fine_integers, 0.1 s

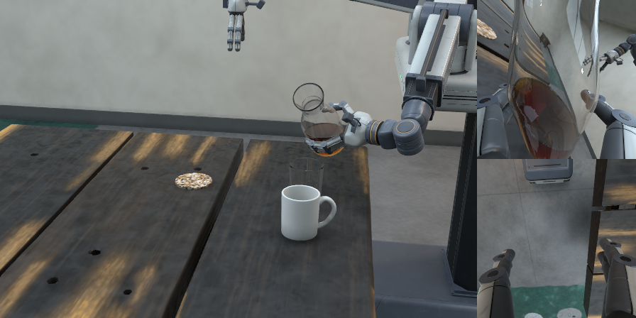R 650 61 1049, 0 0 -100, 0 100 0, 126, tips 0 -75 146, 12 74 147, -12 74 147. L 371 452 927, 86 -50 -9, -29 -63 73, 87, tips 0 49 145, 12 -54 147, -12 -56 146. Camera 313 2033 1466, 15 -91 -38, -99 -17 0
65003,6104,104929,1,-31397,31,12610,0,-7488,14559,1152,7362,14675,-1151,7362,14675,37104,45231,92678,18343,2684,13208,8662,0,4856,14545,1152,-5405,14655,-1151,-5628,14649

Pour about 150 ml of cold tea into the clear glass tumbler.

65011,6102,104919,1,-31408,12,12610,0,-7487,14559,1151,7360,14675,-1152,7360,14675,36451,45436,92608,18060,3413,12789,7175,0,2508,14284,1151,-3389,14697,-1151,-3146,14649
